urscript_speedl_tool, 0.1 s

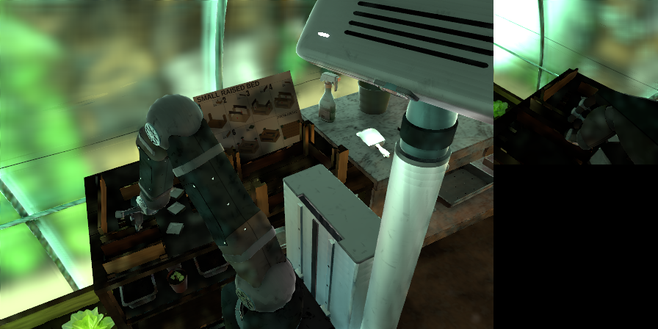R -418 808 768, -31 94 -10, -37 -3 93, 12, tips 15 35 124, 23 62 125, 6 61 125. Base. Camera 908, -6 62 78, 100 10 0

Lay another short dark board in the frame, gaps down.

speedl(in_tool([0.000, 0.000, 0.000, 0.00, 0.00, 0.00]), a=5)
rq_move(213)
set_thumb([0.000, 0.000, 0.000])
set_index([0.000, 0.000, 0.000])
set_middle([0.000, 0.000, 0.000])
set_base([0.000, 0.000, 0.00])
